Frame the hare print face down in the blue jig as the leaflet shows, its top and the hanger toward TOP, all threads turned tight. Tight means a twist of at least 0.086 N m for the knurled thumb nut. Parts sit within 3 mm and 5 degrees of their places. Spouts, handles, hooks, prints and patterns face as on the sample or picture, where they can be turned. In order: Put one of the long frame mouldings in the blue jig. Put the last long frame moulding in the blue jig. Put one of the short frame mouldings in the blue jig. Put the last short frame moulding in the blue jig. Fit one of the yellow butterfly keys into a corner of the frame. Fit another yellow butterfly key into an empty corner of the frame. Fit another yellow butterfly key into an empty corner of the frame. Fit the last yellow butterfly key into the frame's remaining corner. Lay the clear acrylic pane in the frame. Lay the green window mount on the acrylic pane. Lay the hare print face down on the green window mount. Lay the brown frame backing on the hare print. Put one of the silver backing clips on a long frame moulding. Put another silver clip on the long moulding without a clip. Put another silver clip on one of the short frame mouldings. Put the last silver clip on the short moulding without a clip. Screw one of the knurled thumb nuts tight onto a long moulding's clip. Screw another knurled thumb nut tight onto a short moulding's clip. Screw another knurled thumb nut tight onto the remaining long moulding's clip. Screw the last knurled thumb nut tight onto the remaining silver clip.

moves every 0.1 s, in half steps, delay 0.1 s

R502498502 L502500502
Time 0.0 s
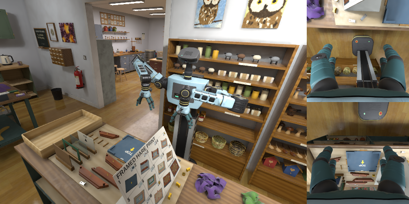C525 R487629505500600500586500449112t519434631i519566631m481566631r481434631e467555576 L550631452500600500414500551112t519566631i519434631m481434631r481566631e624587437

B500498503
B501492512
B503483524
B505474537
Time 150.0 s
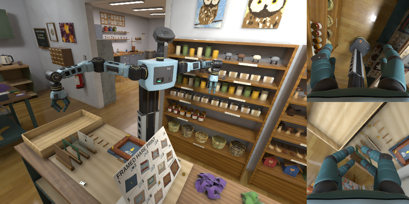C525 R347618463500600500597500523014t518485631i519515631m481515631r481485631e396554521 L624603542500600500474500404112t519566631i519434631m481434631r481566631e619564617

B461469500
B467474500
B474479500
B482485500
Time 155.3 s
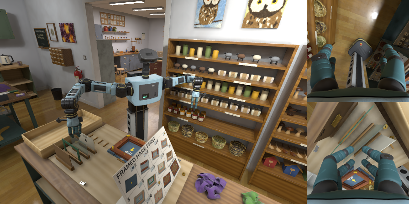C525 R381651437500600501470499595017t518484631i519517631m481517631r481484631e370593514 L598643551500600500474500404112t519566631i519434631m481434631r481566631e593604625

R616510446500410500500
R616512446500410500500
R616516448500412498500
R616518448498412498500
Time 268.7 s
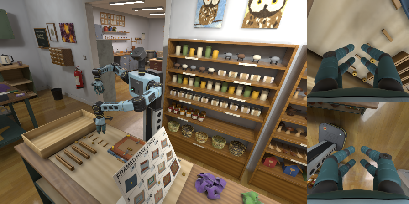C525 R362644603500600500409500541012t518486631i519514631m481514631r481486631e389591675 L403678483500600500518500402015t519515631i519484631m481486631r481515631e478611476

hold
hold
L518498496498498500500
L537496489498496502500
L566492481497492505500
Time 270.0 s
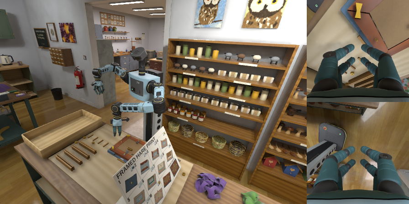C525 R362644603500600500409500541012t518486631i519514631m481514631r481486631e389591675 L437675475493599492534495406015t519515631i519484631m481486631r481515631e516608467

L640496473493480507500
L640496473493480507500
L640498473493480507500
L639498471493482507500
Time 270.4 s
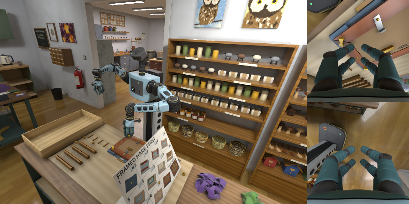C525 R362644603500600500409500541012t518486631i519514631m481514631r481486631e389591675 L459674470489599487545494411015t519515631i519484631m481486631r481515631e541607474

L639500469495482507500e627490606
L637500467495482509500e617492615
Re500500500 L637502465495482509500e602496625
L634500462493480509500
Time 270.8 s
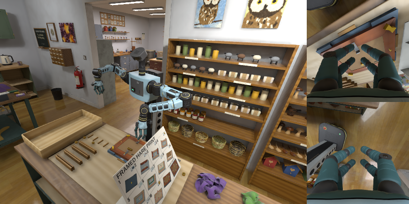C525 R362644603500600500409500541012t518486631i519514631m481514631r481486631e389592675 L482674465486597483554493416015t519515631i519484631m481486631r481515631e563605490

L634502460493480509500
L631502456493480509500
L631502452495482509500e538494600
L628504444495482511500e525502581
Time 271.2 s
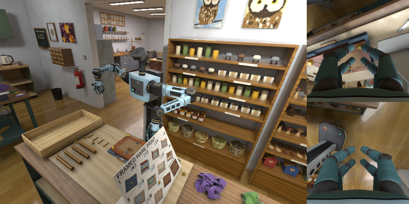C525 R362644603500600500409500541012t518486631i519514631m481514631r481486631e389591674 L503675458482596478563494423015t519515631i519484631m481486631r481515631e576604510

L625506439495482511500e519508566
L622506431493482511500
L615506428493482511500
L605508423495482511500
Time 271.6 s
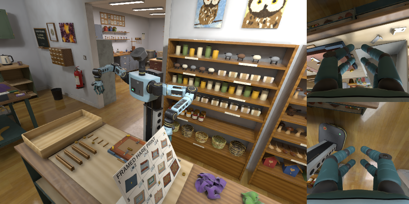C525 R362644603500600500409500541012t518486631i519514631m481514631r481486631e389591674 L521675449479594474570497428015t519515631i519484631m481486631r481515631e579604522

L589508425495484509500e496520486
L566506437497488506500
L546504453497492505500
L525502472
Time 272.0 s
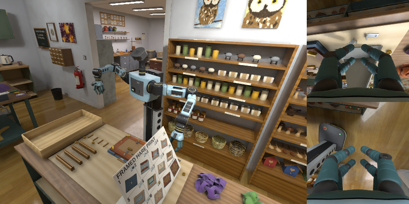C525 R362644603500600500409500541012t518486631i519514631m481514631r481486631e389591674 L539677435475592470577500436015t519515631i519484631m481486631r481515631e579607521

hold
hold
hold
hold
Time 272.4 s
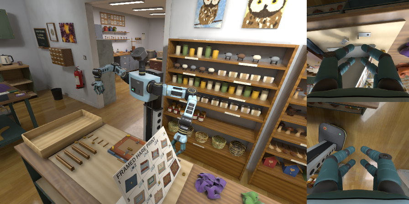C525 R362644603500600500409500541012t518486631i519514631m481514631r481486631e389591674 L542677432475591468578500437015t519515631i519484631m481486631r481515631e579608520

hold
hold
L498500502
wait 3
L498512498
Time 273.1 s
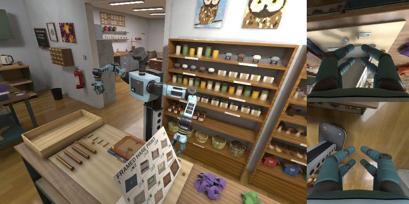C525 R362644603500600500409500541012t518486631i519514631m481514631r481486631e389591674 L542677432475591468578500437015t519515631i519484631m481486631r481515631e579608520

L495526497
L495542497500498500500
L495552497
L498550498
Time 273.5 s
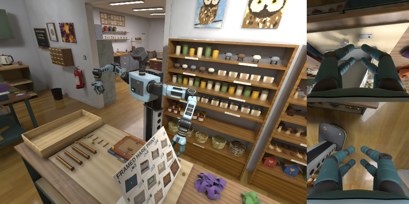C525 R362644603500600500409500541012t518486631i519514631m481514631r481486631e389591674 L541682431475591468578500438015t519515631i519484631m481486631r481515631e578608518

L498540500e497512490
L500522500
L500510502
hold
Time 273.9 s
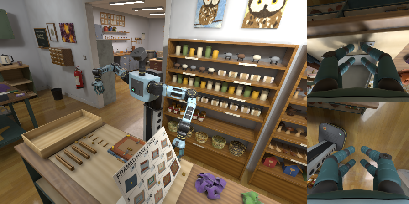C525 R362644603500600500409500541012t518486631i519514631m481514631r481486631e389591674 L541688431475591468578500438014t519515631i519484631m481486631r481515631e578609516

hold
hold
L500500500
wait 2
Lt500496500i500506500m500505500r500495500
hold
Lt500495500i500506500m500505500r500495500
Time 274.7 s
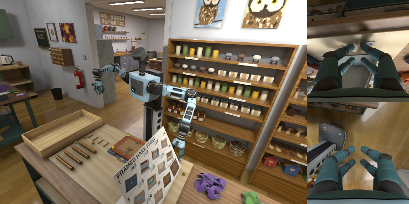C525 R362644603500600500409500541012t518486631i519514631m481514631r481486631e389591674 L541688431475591468579500438013t518514631i519485631m481486631r481514631e578610516

Lt500495500i500506500m500505500r500495500
Lt500496500i500506500m500505500r500495500
Li500503500m500505500r500495500
Lt500498499i500505498m500503499r500497499
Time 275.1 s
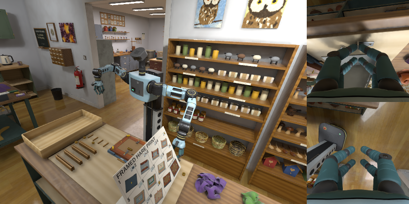C525 R362644603500600500409500541012t518486631i519514631m481514631r481486631e389591674 L541688431475591468578500438001t518509631i519491632m481492631r481508631e578610516

Lt500495497i500509495m500507496r500493496
Lt500492496i500514492m500512493r500489493
Lr500489494
L500490502t500495498i500509496m500507496r500493497
L501474504t500497499i500505497m500503498r500496498
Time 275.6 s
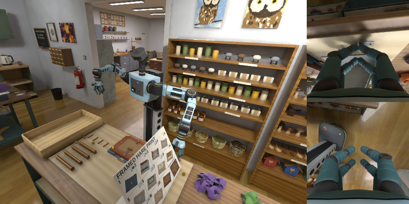C525 R362644603500600500409500541012t518486631i519514631m481514631r481486631e389591674 L541688431475591468579500438000t518508630i519493631m481495630r481506630e578610516

L491458521i500505498
L474450550500498500500
L447448572500496500500e513478555
L417450576500494502500i500508497m500506498r500495498e510480543
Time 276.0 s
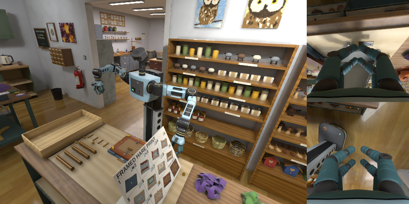C525 R362644603500600500409500541012t518486631i519514631m481514631r481486631e389591674 L540683434475591468579500438000t518509630i519492631m481494630r481506630e579608519

L391456561500494502500t500495498i500509496m500507497r500494497e501488510
L374464537500494502500i500510496m500508497r500492497e494494473
L363474515500494502500t500493497i500511495m500509496r500491496e483502434
L358480495500494502500i500512494m500511495r500490495e473506405
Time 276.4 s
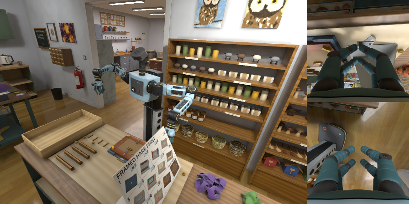C525 R362644603500600500409500541012t518486631i519514631m481514631r481486631e389591674 L522675445476591467581500442000t518509631i519493631m481494630r481506630e579605523

L358488481500492500500t500495498i500508496m500507497r500494497e458506383
L359494473500492500500t500497499i500505498m500504499r500497499e445510374
L364498466
L374504465498494502500t500496499i500507497m500505498r500495498
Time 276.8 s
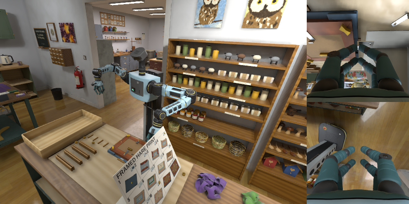C525 R362644603500600500409500541012t518486631i519514631m481514631r481486631e389591674 L499673441478591466584500445000t518509631i519492631m481494631r481507630e574606505

L395508470t500495498i500509496m500507497r500493497
L421510480500496502500t500494498i500510496m500508496r500492497
L450508491t500494497i500511495m500509495r500491496
L475504497t500493497i500512494m500510495r500490495
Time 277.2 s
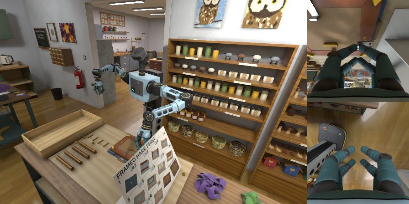C525 R362644603500600500409500541012t518486631i519514631m481514631r481486631e389591674 L483674437479591465585500447000t518508631i519492631m481494631r481507630e562606489

Lt500495498i500508496m500506497r500494497
Lt500497499i500506498m500503498r500496498
L500500502
hold
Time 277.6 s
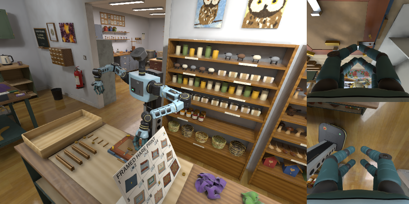C525 R362644603500600500409500541012t518486631i519514631m481514631r481486631e389591675 L480675436478591466585500448000t518508631i519492631m481494630r481507630e559606486

hold
L505506505
L509510509
L509514509
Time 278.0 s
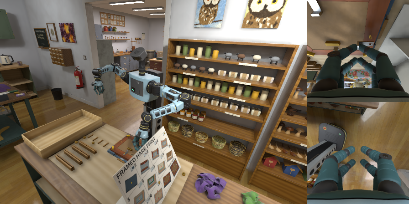C525 R362644603500600500409500541012t518486631i519514631m481514631r481486631e389591675 L480675437478591466585500447000t518509631i519492631m481494630r481506630e559606486

L507514505
L502514502
L502516502
L502518502
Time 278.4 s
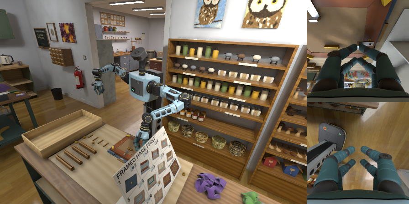C525 R362644603500600500409500541012t518486631i519514631m481514631r481486631e389591675 L480678437478591466585500448000t518509631i519492631m481494630r481506630e560607486

L502520502
hold
hold
hold
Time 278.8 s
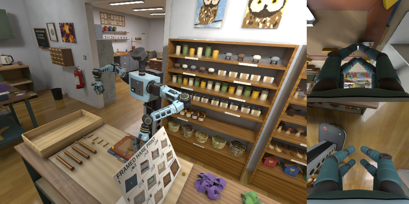C525 R362644603500600500409500541012t518486631i519514631m481514631r481486631e389591675 L481681437478591466585500448000t518509631i519492631m481494630r481506630e559607486

L500500502
hold
hold
Lt500498499i500503498m500502499r500498499
